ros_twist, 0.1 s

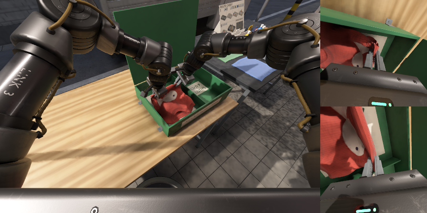R 671 -100 893, 24 30 -92, 80 48 36, 8. L 585 25 892, 33 9 -94, 76 56 32, 7. Base. Head 0 52. Camera 126 0 1372, 61 0 -79, 0 -100 0

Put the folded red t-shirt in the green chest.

right_twist: {linear: {x: 0.049, y: 0.034, z: -0.064}, angular: {x: -0.05, y: 0.08, z: -0.01}}
right_gripper: {position: 0.007}
left_twist: {linear: {x: 0.047, y: 0.027, z: -0.061}, angular: {x: 0.04, y: 0.12, z: 0.02}}
left_gripper: {position: 0.005}
cmd_vel: {linear: {x: 0.000, y: 0.000}, angular: {z: 0.00}}
head: {pan: 0.00, tilt: 0.00}
